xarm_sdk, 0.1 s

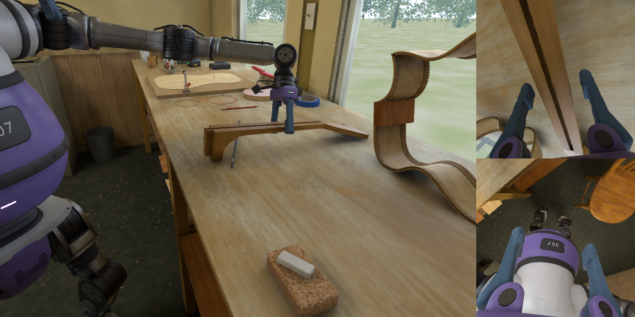R 307 24 1241, 0 0 -100, 0 -100 0, 100. L 630 488 930, 12 -36 -92, -68 65 -34, 80. Camera 833 -307 1249, -35 82 -46, 92 40 1
right.set_servo_cartesian([307.4, 24.4, 1240.5, -180.0, 0.0, 0.0])
right.set_gripper_position(850)
left.set_servo_cartesian([630.1, 488.2, 929.5, -159.5, -9.8, -137.3])
left.set_gripper_position(682)

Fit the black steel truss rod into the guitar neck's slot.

right.set_servo_cartesian([307.1, 24.3, 1240.6, -180.0, 0.0, 0.0])
left.set_servo_cartesian([622.5, 495.7, 956.2, -160.4, -9.2, -135.1])
